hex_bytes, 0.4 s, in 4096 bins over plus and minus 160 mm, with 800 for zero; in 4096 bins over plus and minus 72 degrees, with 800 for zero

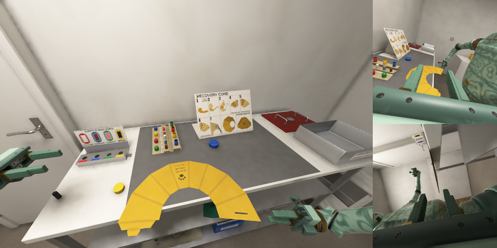R 324 540 197, -100 1 7, 1 100 -1, 36. L -387 278 235, 98 0 21, 21 -6 -98, 50. Base. Camera 550, 0 55 84, 100 0 0

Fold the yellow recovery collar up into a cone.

80481E80E800800800AB280C81D7F08008008008B2800800800
